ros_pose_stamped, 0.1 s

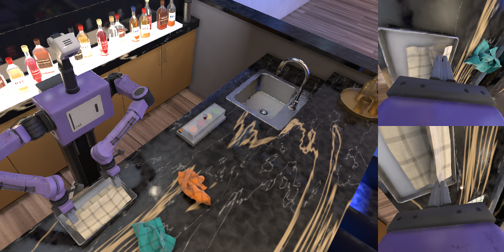R 496 -352 98, 36 0 -93, 93 0 36, 3. L 496 -113 99, 36 0 -93, 93 -1 36, 3. Base. Camera 1121 -455 1261, -40 55 -73, 75 65 8
right_pose: {position: {x: 0.4956, y: -0.3517, z: 0.0980}, orientation: {x: 0.696, y: 0.695, z: 0.129, w: 0.129}}
right_gripper: {position: 0.0025}
left_pose: {position: {x: 0.4962, y: -0.1134, z: 0.0988}, orientation: {x: 0.698, y: 0.692, z: 0.130, w: 0.128}}
left_gripper: {position: 0.0028}
base: {forward: 0.0000, left: 0.0000, turn_left: 0.000}

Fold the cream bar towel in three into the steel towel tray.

right_pose: {position: {x: 0.4823, y: -0.3513, z: 0.0862}, orientation: {x: 0.693, y: 0.693, z: 0.139, w: 0.141}}
right_gripper: {position: 0.0000}
left_pose: {position: {x: 0.4841, y: -0.1137, z: 0.0871}, orientation: {x: 0.696, y: 0.690, z: 0.139, w: 0.141}}
left_gripper: {position: 0.0051}
